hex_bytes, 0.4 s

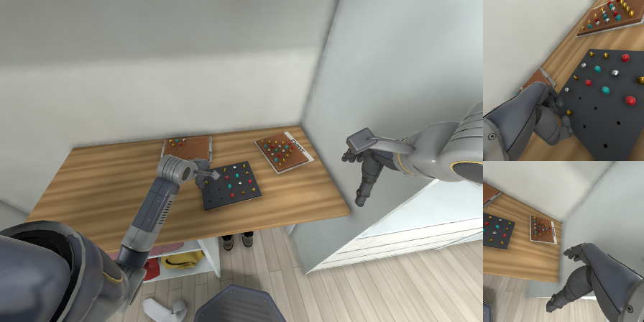R 247 322 236, 0 100 0, 18 0 98, 96, tips 15 -12 123, 21 106 124, 4 106 125, -13 107 122, -28 104 102. L -144 587 414, 0 100 0, -18 0 -98, 12, tips 18 -28 107, 17 -66 108, 7 -44 74, -10 -40 66, -21 -39 59. Base. Camera 619, 0 75 66, 100 0 0

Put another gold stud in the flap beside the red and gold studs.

80080080080080080000080080080080080080080080080080080080080080080080F7FF8D2800800800EBF8027C77FE80C82E801800800800800800800800800800800800800
